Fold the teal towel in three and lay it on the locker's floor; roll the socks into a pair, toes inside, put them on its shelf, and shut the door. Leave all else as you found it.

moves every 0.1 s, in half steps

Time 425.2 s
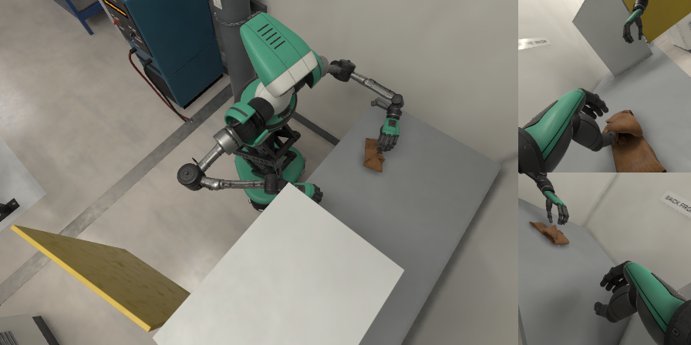C567 R542759335537593497593463495031t515523624i521570625m504570625r487571622l473572609e419734346 L633776404485588455528548583040t515481624i521426625m504426625r487425622l472423609e599760510

L498470494537506489500t500502500i500498500m500498500r500498499l500499500
L493478483537506487500t500507500i500494500m500494500r500494499l500494500
L488482471535506485500t500502500i500498500m500498500r500499500l500499500
L487486463535506485500t500507500i500493500m500493500r500493500l500494500
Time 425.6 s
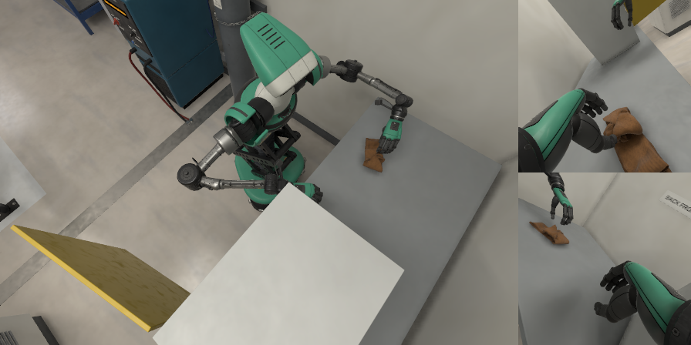C567 R542759335537593497593463495031t515523624i521570625m504570625r487571622l473572609e419734346 L631773401492598480535522591051t515486625i521420625m504420625r487420622l472418609e605753503

L485486461537506485500t500502500i500498500m500498500r501498500l500498500
L485488463535506487500t500506500i500494500m500494500r501493500l500494500
L485490465531504487500t500508500i500492500m500492500r500492500l500493499
L490492475523504490500
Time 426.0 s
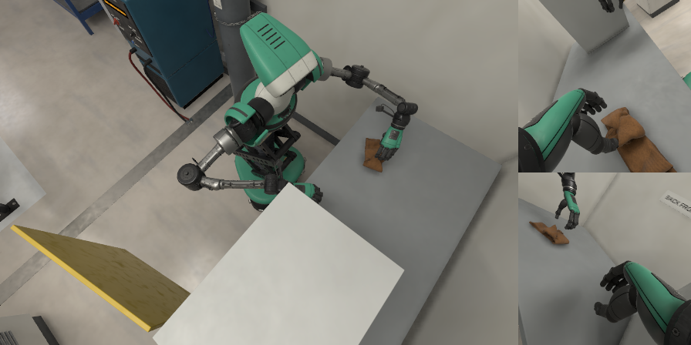C567 R542759335537593497593463495031t515523624i521570625m504570625r487571622l473572609e419734346 L629771396499600501539499592064t514492625i521413625m504414625r488413622l472410609e610748488

L493494483515502493500l500497499
L497496492508502495500
hold
hold
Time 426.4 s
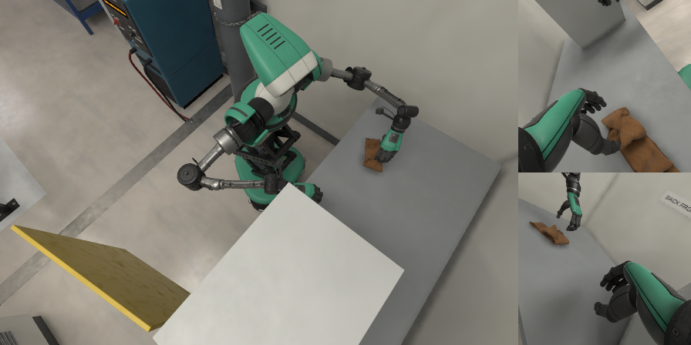C567 R542759335537593497593463495031t515523624i521570625m504570625r487571622l473572609e419734346 L629770394503600509540491591072t514496625i521410625m504410625r487409621l472408608e611747483

hold
L498508494504498498500t501499500i500501500r500504500l500503501
L495516486510498495500t501490500i500506500m500503500r500506500l500506501e503492482
L490528475519498492500t500499500i500503500m500502500r500502500l500501500
L487538465525496490500t500496500i500505500m500505500r500503500l500503500
